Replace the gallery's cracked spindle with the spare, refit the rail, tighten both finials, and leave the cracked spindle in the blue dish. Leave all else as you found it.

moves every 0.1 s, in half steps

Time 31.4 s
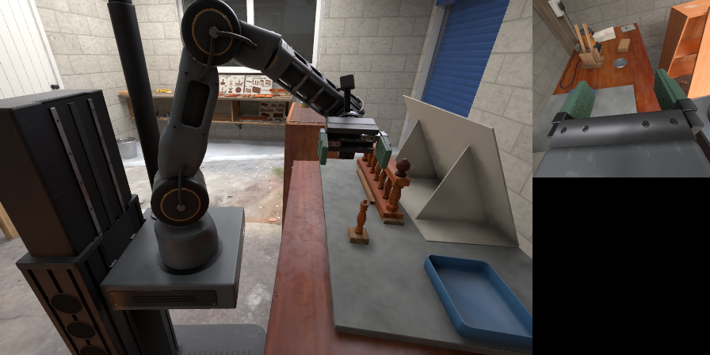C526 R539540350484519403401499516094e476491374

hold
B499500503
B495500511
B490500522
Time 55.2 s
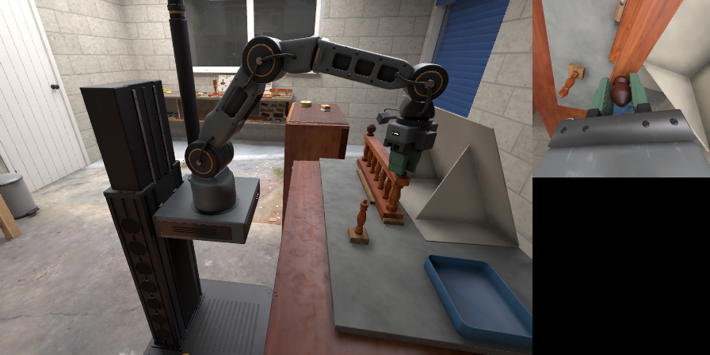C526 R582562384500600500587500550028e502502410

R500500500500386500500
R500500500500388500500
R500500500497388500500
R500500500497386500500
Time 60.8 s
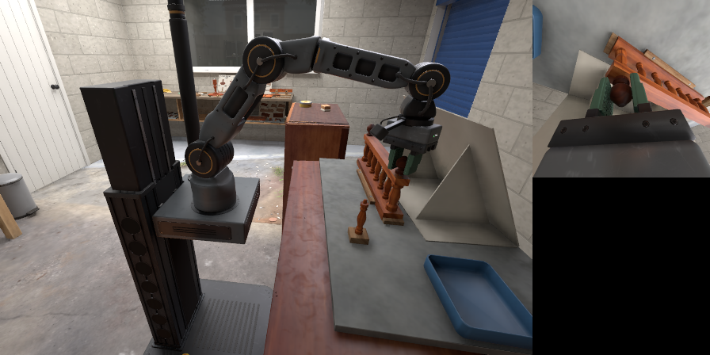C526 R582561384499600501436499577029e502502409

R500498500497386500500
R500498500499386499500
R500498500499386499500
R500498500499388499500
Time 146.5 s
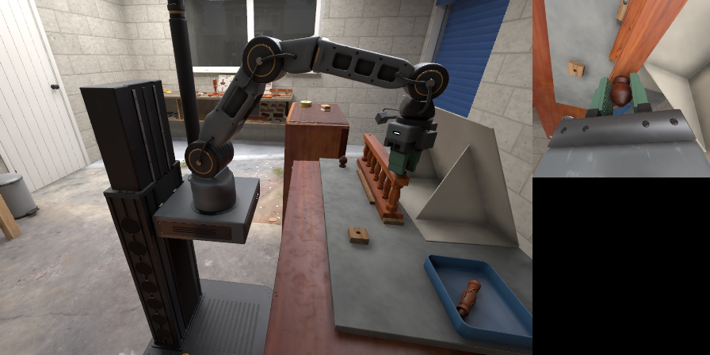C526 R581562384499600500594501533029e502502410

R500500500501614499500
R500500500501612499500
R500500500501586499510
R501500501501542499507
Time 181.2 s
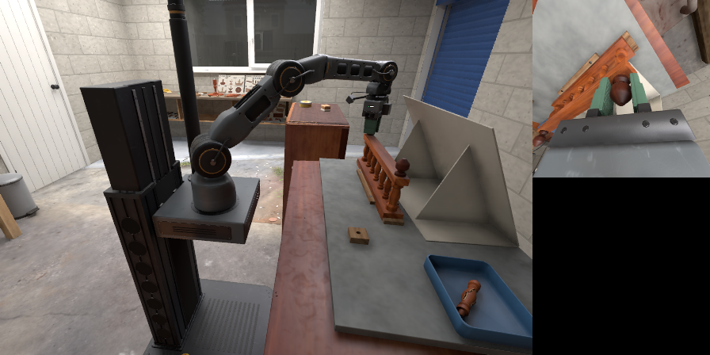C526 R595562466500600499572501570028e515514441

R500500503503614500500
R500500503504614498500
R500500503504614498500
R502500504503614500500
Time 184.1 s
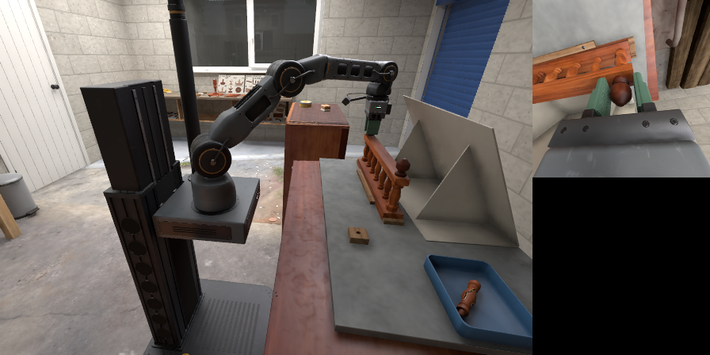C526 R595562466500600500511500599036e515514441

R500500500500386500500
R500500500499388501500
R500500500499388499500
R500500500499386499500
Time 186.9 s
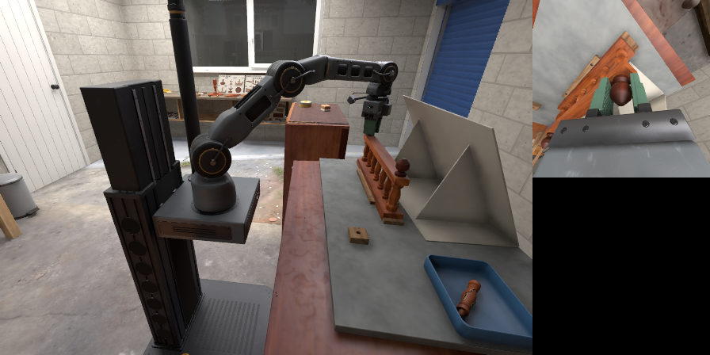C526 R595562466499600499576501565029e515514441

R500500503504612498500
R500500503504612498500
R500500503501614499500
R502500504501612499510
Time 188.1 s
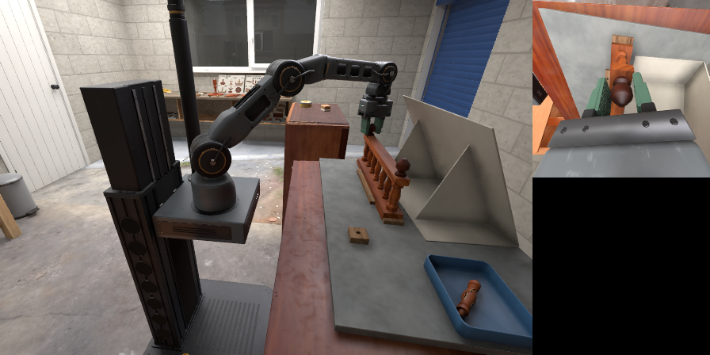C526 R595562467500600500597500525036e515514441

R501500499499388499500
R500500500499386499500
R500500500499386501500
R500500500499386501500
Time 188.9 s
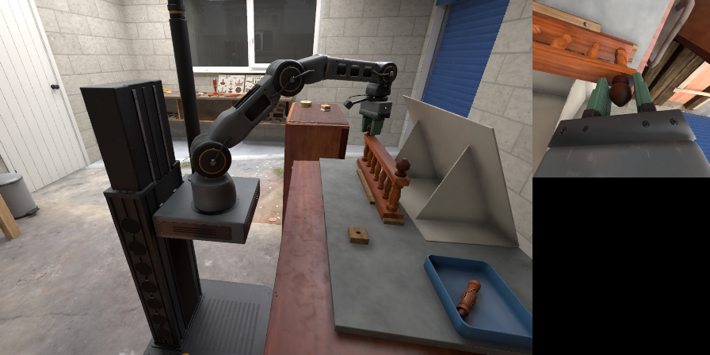C526 R595562467500600500459500591036e515514441

R500498500499386501500
R500500500499386499500
R500502500499386499500
R500500500499386499500
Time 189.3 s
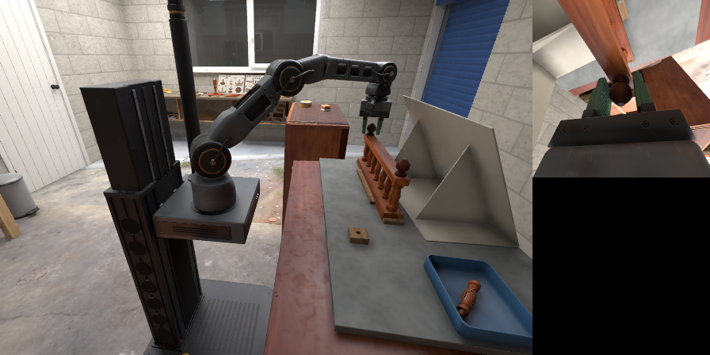C526 R595562467500600500404500526036e515514441

R501500499500386500500
R499500499499390501464
R500500500497426500500
R500498500499472499500
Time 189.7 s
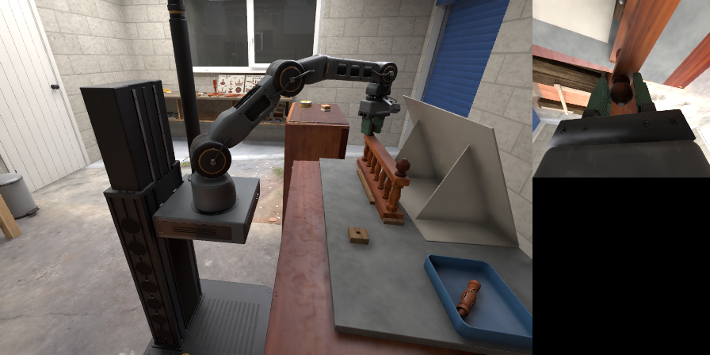C526 R595562467500600499408500462033e515514441

hold
R500500500
R500500500501500501500
R500500500501502501500
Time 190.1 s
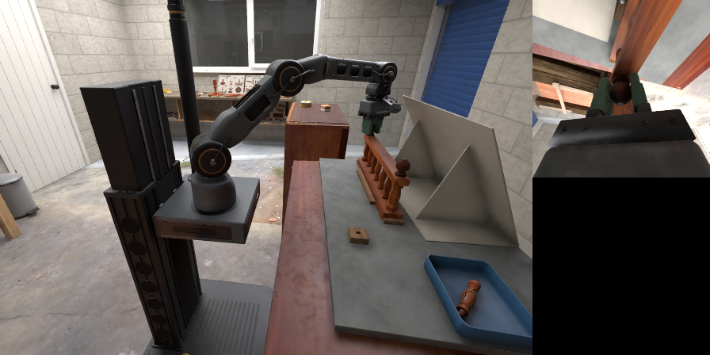C526 R595562467500600500408500462028e515514441

R500500500500536500500
R500500500500580500500
R500500500501602501500
R500500500503606500500
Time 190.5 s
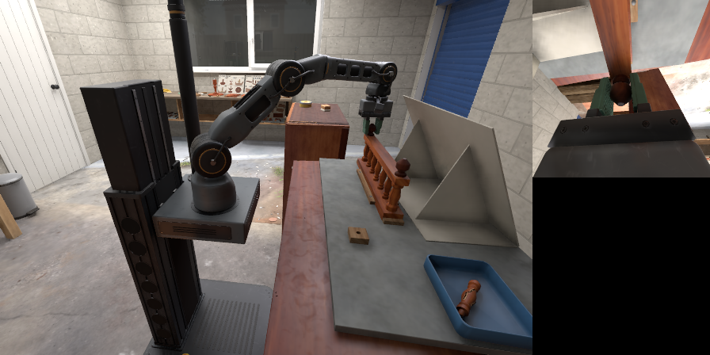C526 R595562467500600499402500521028e515514441

R499500499503608500500
R499500499501608501500
R499500499501606501500
R500500500501606501500
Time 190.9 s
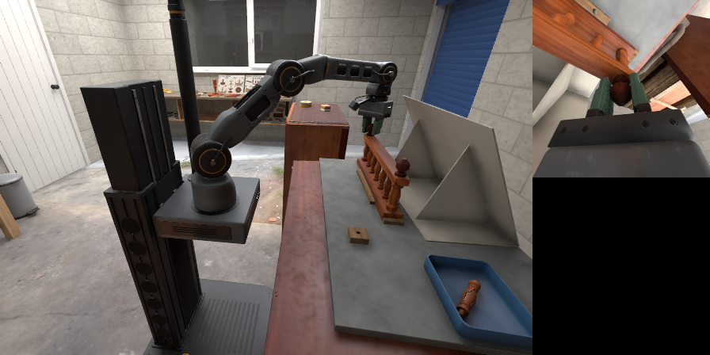C526 R595563466500600499449501586028e515514441

R500500500503608500500
R499500501503608500500
R499500501503606500500
R499500501503606500500
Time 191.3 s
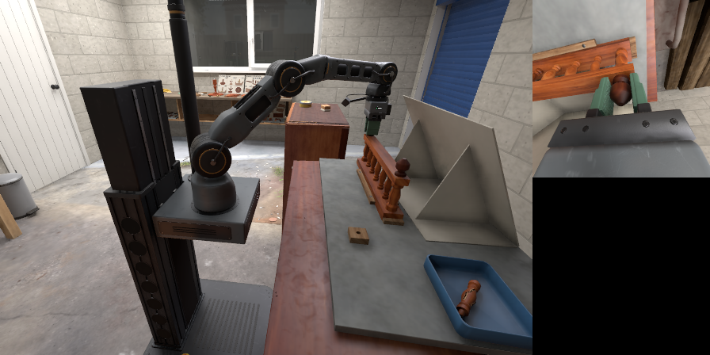C526 R595563466500600499529501596028e515514441

R499500501503606500500
R500500503503606500500
R500500503504606498500
R500500503504602498500
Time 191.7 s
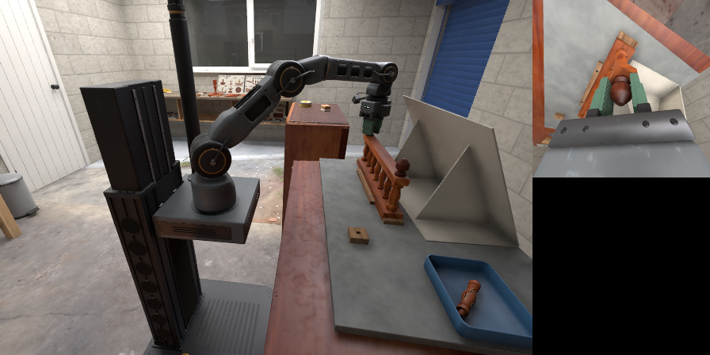C526 R595563466499600499589501545028e515514441

R500500503503590500500
R502500504501576499500
R502500504501548499500
R502500504501520499500
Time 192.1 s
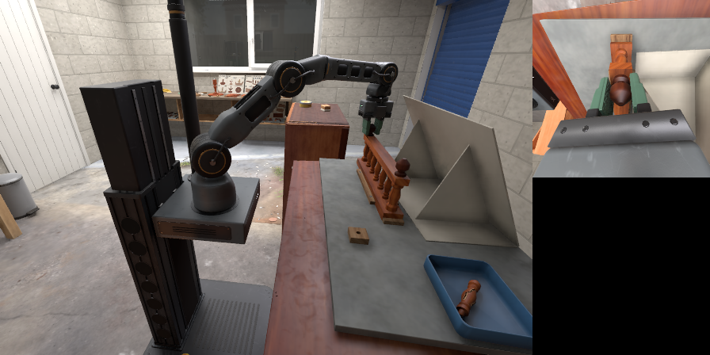C526 R595563466499600500600501500028e515514441

hold
hold
R502500504501514499500
R502500504501526499500
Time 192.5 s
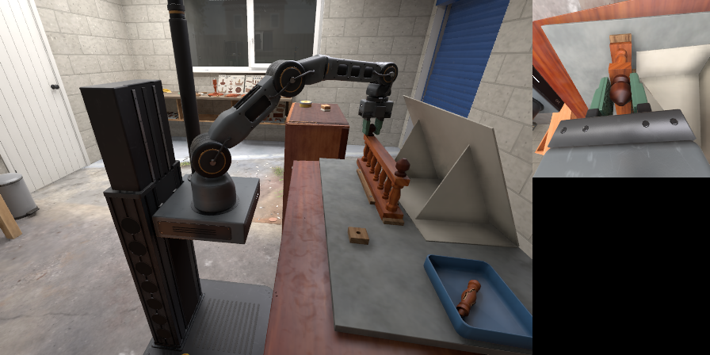C526 R595563466499600500600501493028e515514441

R502500504501520499500
hold
hold
R500500500500500500500
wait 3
R500500500500500500520
hold
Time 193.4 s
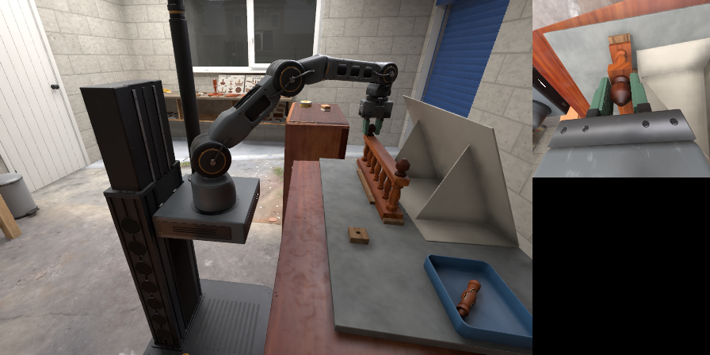C526 R595563466499600500599501488028e515514441

hold
hold
hold
R500500500
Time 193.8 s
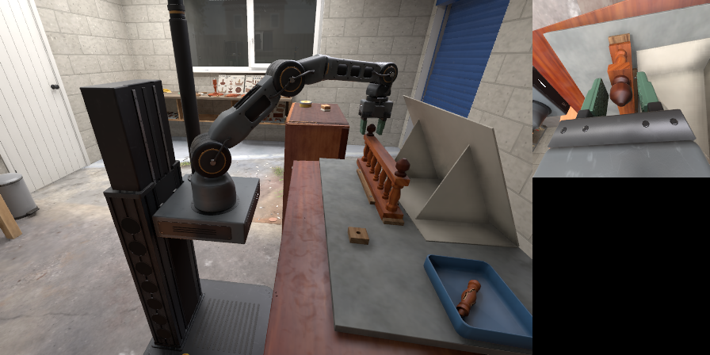C526 R595563466499600500599501488048e515514441

hold
hold
R501478501500502500500
R499458501501504499505
R484446499510508495500
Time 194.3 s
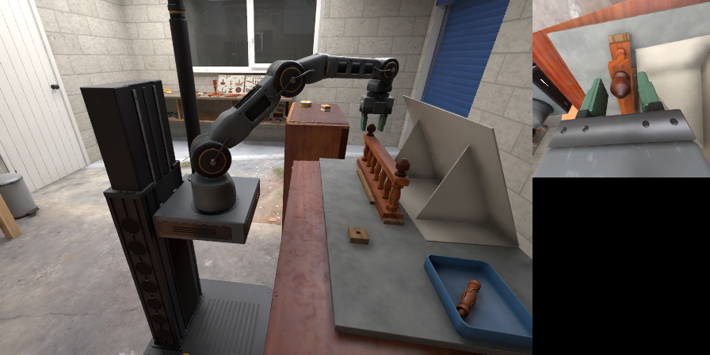C526 R595558466500600500599500487048e515514441

R467442498519514490517
R447452493532522485500
R434466492540528482515
R424472489546532479500
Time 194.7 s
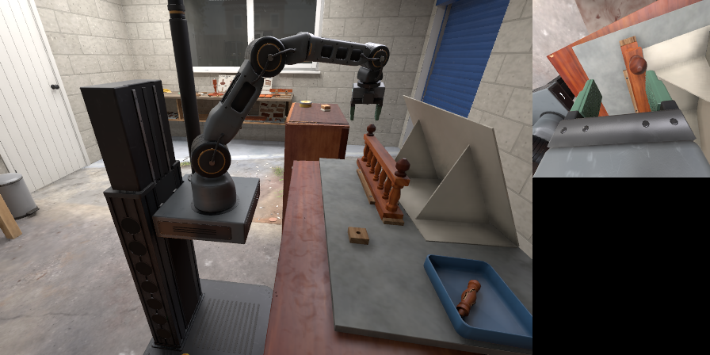C526 R585548466512597522595495470074e497498433

R417472488550536477514
R416472486550538477500
R418472486548536479507
R433478488540530482500
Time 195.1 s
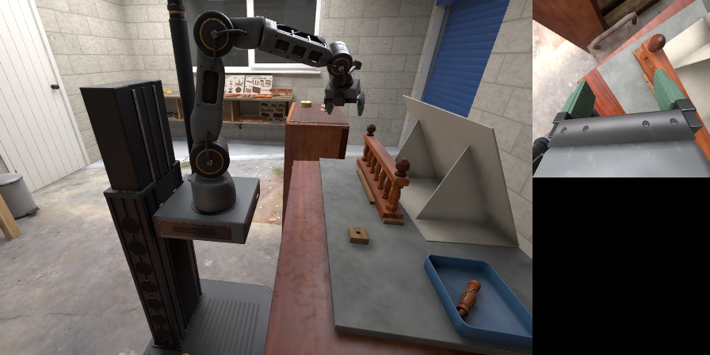C526 R567542463539579548582495443093e465488424

R451484491529522488500
R470490495518512492500
R484496497510506495500
R493498499
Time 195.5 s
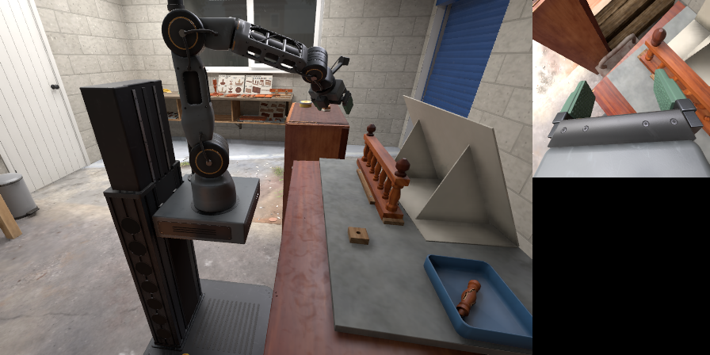C526 R559539461550567555574499433093e452488422

R497500500501500501500
hold
R500500500
hold
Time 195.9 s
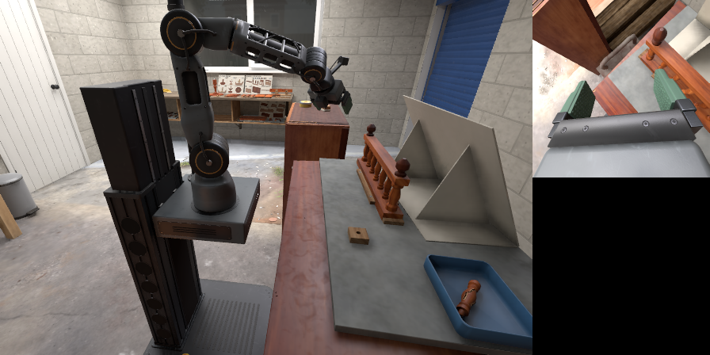C526 R558539461550567555574500433093e452488422

hold
hold
hold
hold
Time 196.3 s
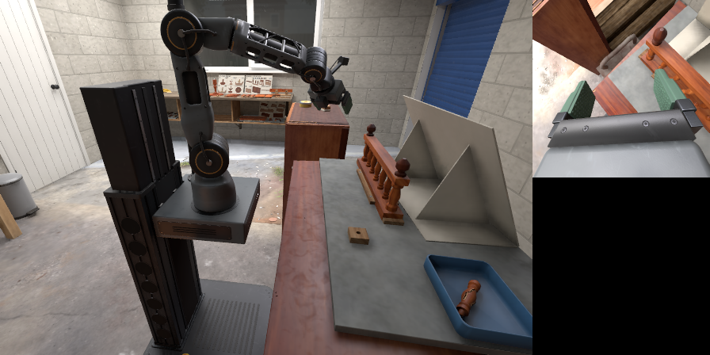C526 R558539461550567555574500433093e452488422

hold
hold
hold
hold
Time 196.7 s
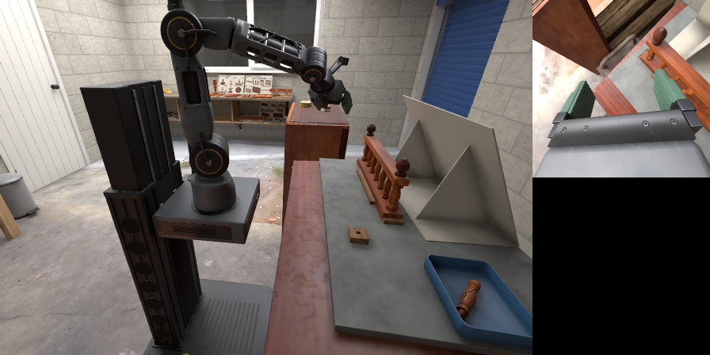C526 R558539461550567555574500433093e452488422

done
